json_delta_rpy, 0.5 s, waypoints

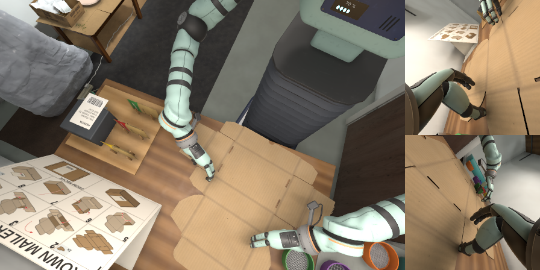R 544 -146 19, 27 17 -95, 22 95 23, 54, tips 9 7 104, 17 73 106, 3 74 105. L 615 118 19, 32 -5 -95, -58 78 -24, 53, tips 9 -8 104, 18 -73 105, 4 -74 105. Base. Camera 633 -72 662, -27 -20 -94, -56 83 -2

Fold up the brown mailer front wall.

{"right": {"position": {"x": -27.1, "y": 7.6, "z": 1.2}, "rotation": {"roll": 0.3, "pitch": 0.5, "yaw": -0.3}, "grip": 0.72, "thumb": {"thumb_x": 9.3, "thumb_y": -3.8, "thumb_z": 0.8}, "index": {"index_x": 0.0, "index_y": 0.3, "index_z": 0.0}, "middle": {"middle_x": 0.2, "middle_y": -0.3, "middle_z": 0.0}}, "left": {"position": {"x": -25.7, "y": 1.3, "z": 0.8}, "rotation": {"roll": -0.4, "pitch": 0.3, "yaw": -5.0}, "grip": 0.77, "thumb": {"thumb_x": 8.6, "thumb_y": 8.9, "thumb_z": 0.0}, "middle": {"middle_x": 0.0, "middle_y": 0.6, "middle_z": 0.0}}, "base": {"forward": -0.2, "left": 0.1, "turn_left": 0.0}}
